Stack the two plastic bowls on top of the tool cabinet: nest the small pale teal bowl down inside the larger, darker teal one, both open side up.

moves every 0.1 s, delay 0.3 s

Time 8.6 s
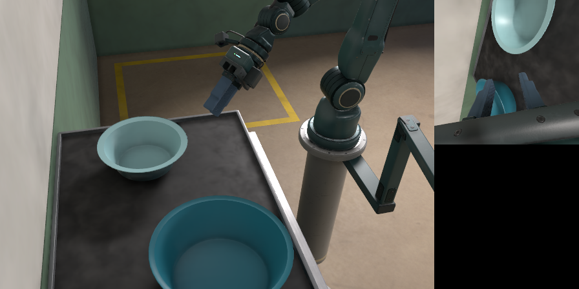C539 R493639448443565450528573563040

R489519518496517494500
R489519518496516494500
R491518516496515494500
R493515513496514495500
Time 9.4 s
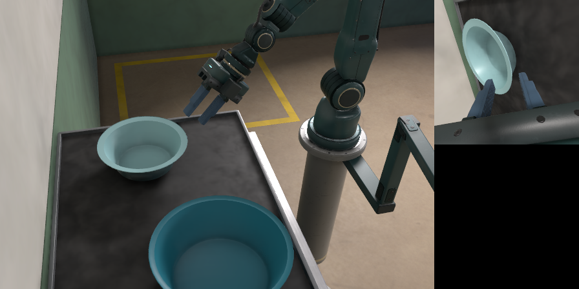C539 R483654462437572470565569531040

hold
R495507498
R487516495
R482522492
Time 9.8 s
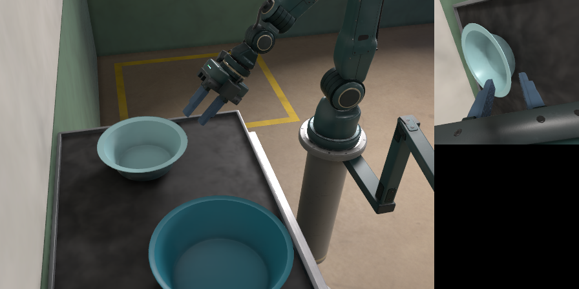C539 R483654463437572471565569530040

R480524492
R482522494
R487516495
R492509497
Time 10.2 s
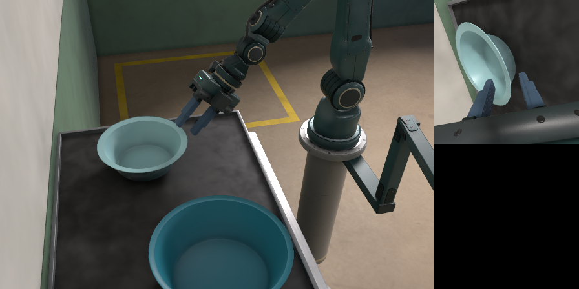C539 R478662460437572471565569530040

hold
R499501500
R500500500
R500500500500500500460
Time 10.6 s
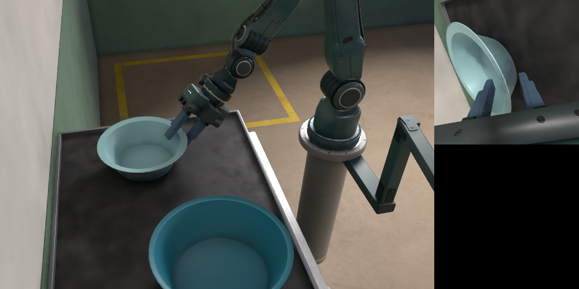C539 R473668458437572471565569530040

hold
hold
hold
hold
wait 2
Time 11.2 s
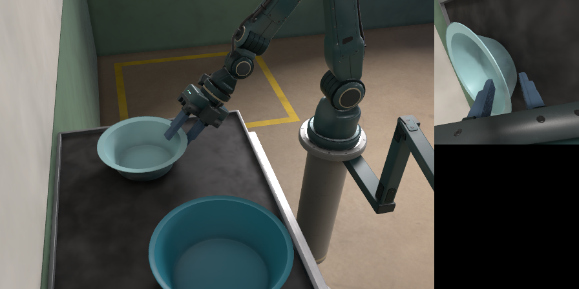C539 R473668458437572471565570530039

R500492500
R501480499500499500500
R503468495500497500500
R505459490500495500500
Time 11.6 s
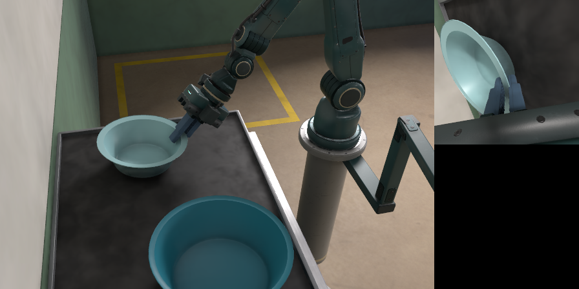C539 R473668458437572471565569530008

R510457481500493500500
R516460472500492500500
R520468463500490500500
R523477457500489500500
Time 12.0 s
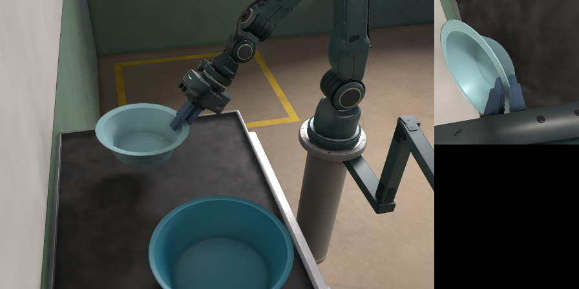C539 R474653455439573468564569534008

R524484453500488500500
R526490451500487499500
R525495451500488499500
R525499450500488500500
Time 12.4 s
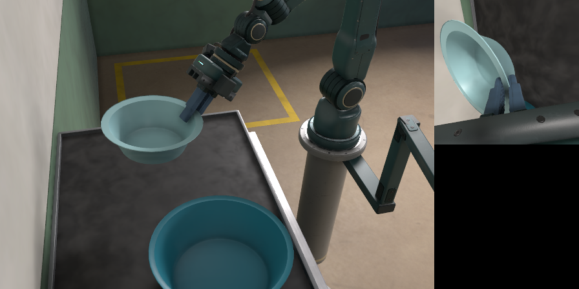C539 R484640439445573460559568544008

R525500451500488500500
R525501451499488499500
R524502451499489499500
R524502452500491500500
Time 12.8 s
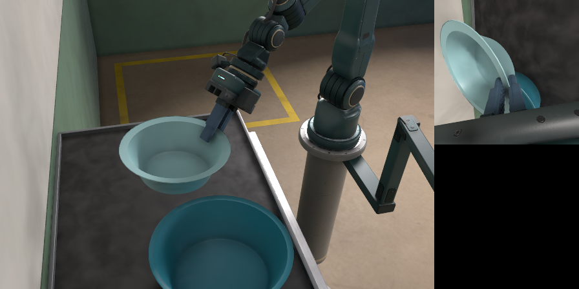C539 R493639420452574452551567553008

R521502459500493500500
R517503466500494500500
R511502479
R505501491
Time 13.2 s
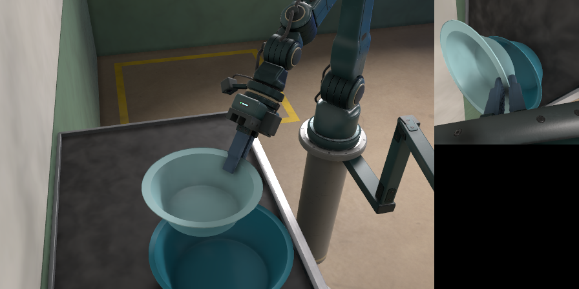C539 R504639399461574446543567561008

hold
hold
hold
hold
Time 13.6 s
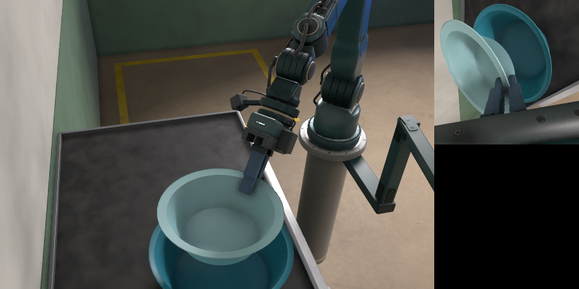C539 R509640389464575444540567563008

R500513499503499499500
R501526498506499497500
R501533498507499496500
R500533499508499496500
R499530500507499496500
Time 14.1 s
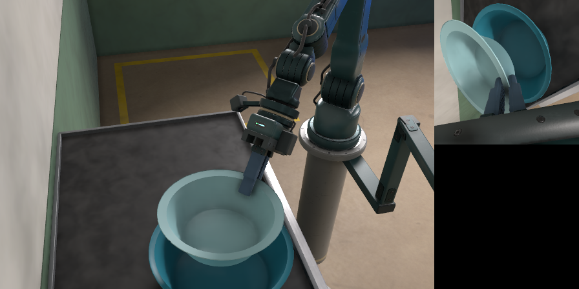C539 R509644389466577446540564565008

R499524500505499497500
R499517500
R500512500
R500507500
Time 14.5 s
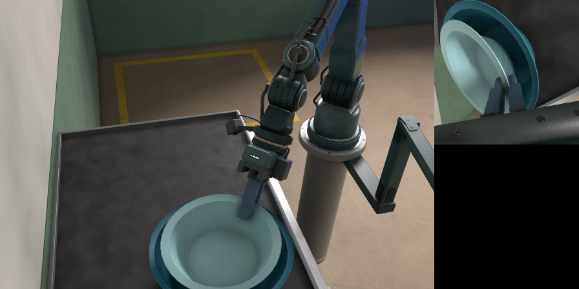C539 R509658389471584454543554572008

hold
hold
hold
R499498499500500500510
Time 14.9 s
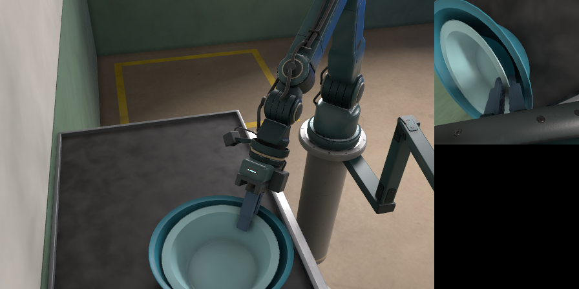C539 R509662389472585455543553573008

R499497498500500500509
R499497498
R500496500
R502493503
R503490505
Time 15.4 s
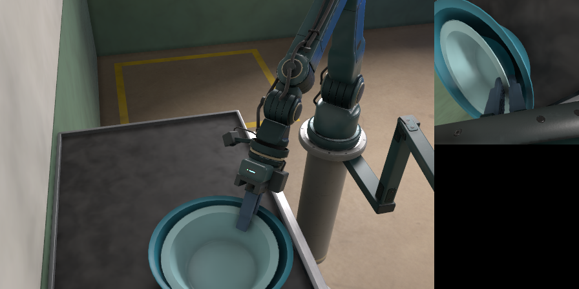C539 R509662388472585455543553573008

R504486507
R505482508
R506479510
R507478510
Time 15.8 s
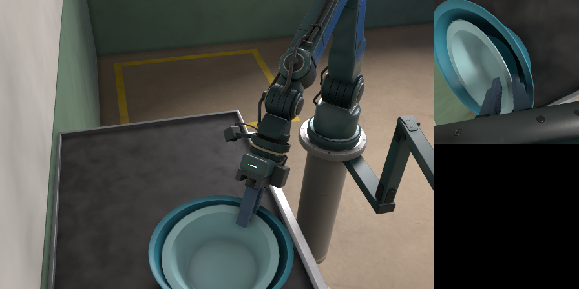C539 R510658390472585455543553573017

R504485506
hold
R500500500
hold
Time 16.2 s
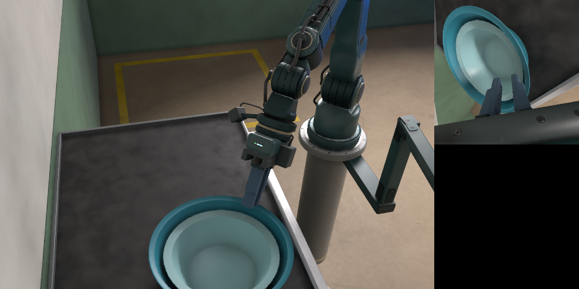C539 R512650393472585455543553573017

R501498501500500500540
R503486505500500500540
R505473508500500500540
R505464508500500500540
R504463506500500500540
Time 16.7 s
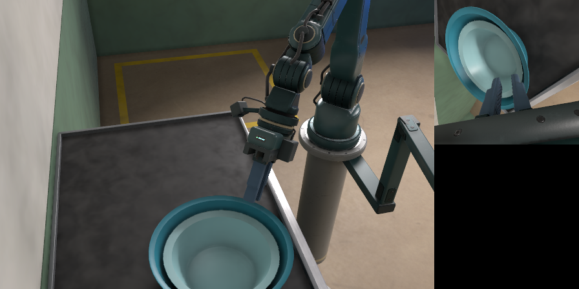C539 R513648394472585455543553573017

R503466504500500500529
R501474502
R500486501
R500496501
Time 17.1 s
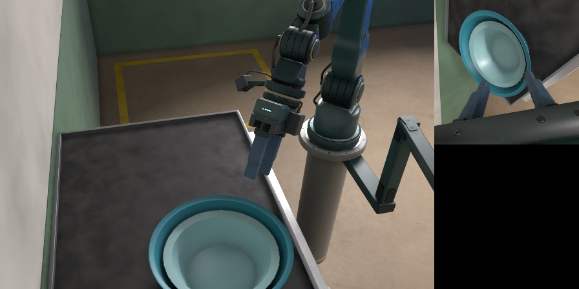C539 R514634397472585455543553573068

hold
hold
hold
hold
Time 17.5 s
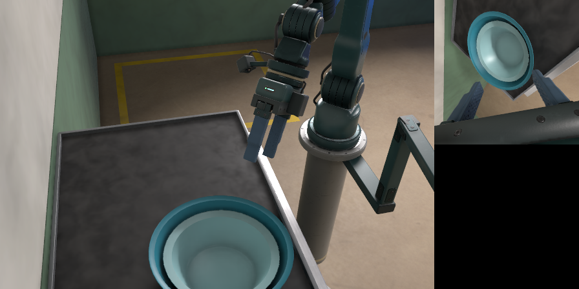C539 R515627398472585455543553573080

hold
hold
hold
hold
